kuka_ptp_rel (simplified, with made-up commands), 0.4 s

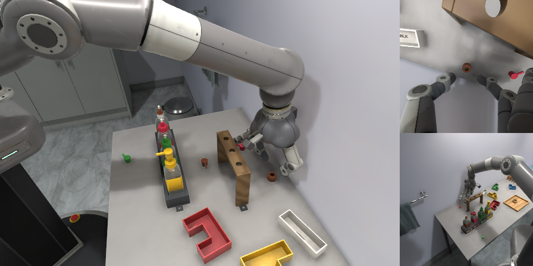R joints -37 65 17 55 -32 66 -131, 592 543 72, 4 12 -99, -96 29 0, 47, tips 0 -36 176, 30 125 157, 0 34 178, -30 125 157. Torso joints 703. Base. Camera 770 63 578, -53 57 -63, 77 63 -7

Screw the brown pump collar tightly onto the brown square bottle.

PTP_REL {A1 -0.03, A2 0.60, A3 -0.03, A4 -0.09, A5 0.06, A6 -0.60, A7 0.22}
GRIP(46.4)
